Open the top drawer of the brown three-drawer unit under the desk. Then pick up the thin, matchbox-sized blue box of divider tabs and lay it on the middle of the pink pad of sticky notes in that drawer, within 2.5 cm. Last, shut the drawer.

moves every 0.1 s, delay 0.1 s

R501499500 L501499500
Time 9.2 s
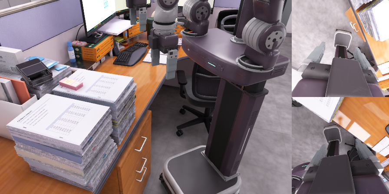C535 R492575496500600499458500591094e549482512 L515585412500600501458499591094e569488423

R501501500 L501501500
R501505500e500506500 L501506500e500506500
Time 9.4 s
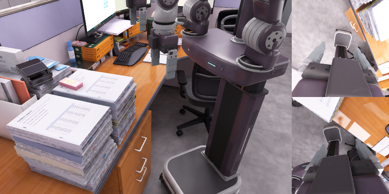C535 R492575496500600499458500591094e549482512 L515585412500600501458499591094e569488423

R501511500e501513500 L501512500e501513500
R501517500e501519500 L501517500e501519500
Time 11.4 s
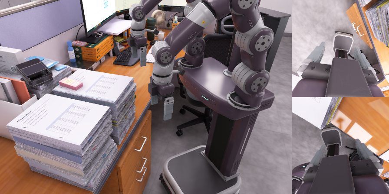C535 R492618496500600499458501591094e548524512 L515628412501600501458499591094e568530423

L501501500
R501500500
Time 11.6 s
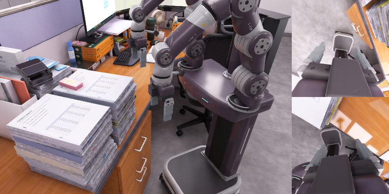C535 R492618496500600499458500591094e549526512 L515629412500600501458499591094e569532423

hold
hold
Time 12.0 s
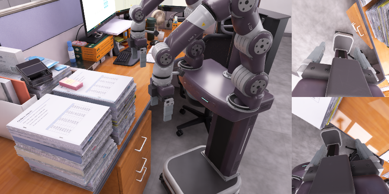C535 R492618496500600499458500591094e549526512 L515629412500600501458499591094e569532423

L499521510505495502460
L497530514507493503481
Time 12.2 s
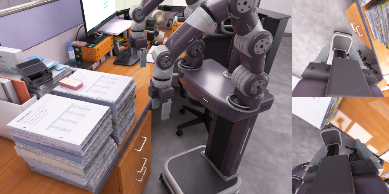C535 R492618496500600499458500591094e549526512 L514632413500600503456497590054e568532423

L496539519508490505500
L496545522510489505500
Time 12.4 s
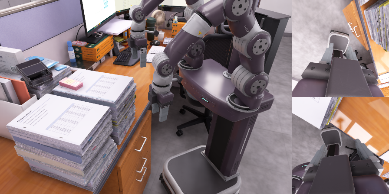C535 R492618496500600499458500591094e549526512 L513640417497600508451491586045e565534422

L496547523511489505500
L496547523510488506500
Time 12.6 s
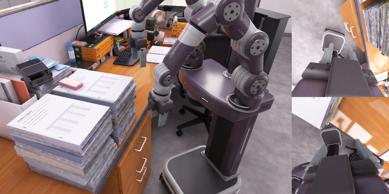C535 R492618496500600499458500591094e549526512 L512650422493599515444483581045e559538421

L496547522510488506500
L496547521510488505500
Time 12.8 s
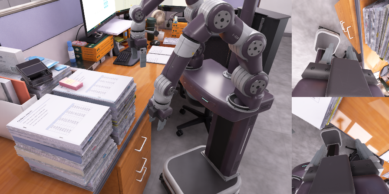C535 R492618496500600499458500591094e549526512 L511660427488597522438476574045e554543421

L496547521510488505500
L497547522510488506500
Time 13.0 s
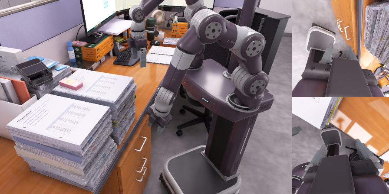C535 R492618496500600499458501591094e549526512 L509670431483595527433468567045e549551420

L496547522511488506500
L496546522511488506500
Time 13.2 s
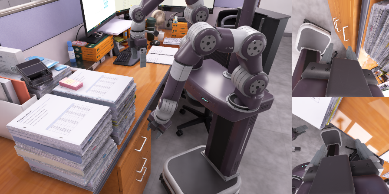C535 R492618496500600499458501591094e549526512 L508681436477592532428461558045e547561421

L495546522510488506500
L495545521510488506500
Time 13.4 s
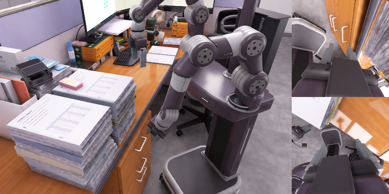C535 R492618496500600499458501591094e549526512 L507691440471588537425455548045e546572421

L496539519509489506500
L497533516508491505500
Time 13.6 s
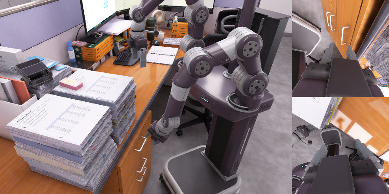C535 R492618496500600499458501591094e549526512 L505700445465584541423449539045e546584423

L498523511506494504500
L499515507503496503500e497517503
